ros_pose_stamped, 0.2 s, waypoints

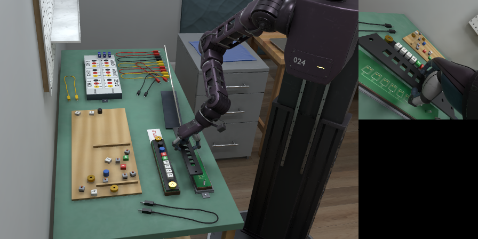R 249 -301 58, 0 0 -100, 71 -70 0, 24, tips 14 15 91, 14 64 91, 5 38 53, -9 36 47, -19 35 43. Base. Camera 1223 225 896, -73 -42 -54, -54 84 7
pose: {position: {x: 0.2493, y: -0.3010, z: 0.0583}, orientation: {x: 0.922, y: 0.386, z: 0.002, w: 0.000}}
gripper: {position: 0.0236}
thumb: {thumb_x: 0.0135, thumb_y: 0.0146, thumb_z: 0.0909}
index: {index_x: 0.0135, index_y: 0.0635, index_z: 0.0910}
middle: {middle_x: 0.0054, middle_y: 0.0381, middle_z: 0.0531}
ring: {ring_x: -0.0088, ring_y: 0.0359, ring_z: 0.0475}
little: {little_x: -0.0186, little_y: 0.0353, little_z: 0.0428}
base: {forward: 0.0000, left: 0.0000, turn_left: 0.000}

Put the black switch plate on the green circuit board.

pose: {position: {x: 0.2496, y: -0.3015, z: 0.0550}, orientation: {x: 0.922, y: 0.387, z: 0.002, w: -0.001}}
gripper: {position: 0.0090}
thumb: {thumb_x: 0.0142, thumb_y: 0.0258, thumb_z: 0.0879}
index: {index_x: 0.0155, index_y: 0.0526, index_z: 0.0878}
middle: {middle_x: 0.0054, middle_y: 0.0380, middle_z: 0.0535}
ring: {ring_x: -0.0089, ring_y: 0.0360, ring_z: 0.0479}
little: {little_x: -0.0183, little_y: 0.0353, little_z: 0.0427}
base: {forward: 0.0001, left: 0.0001, turn_left: 0.000}
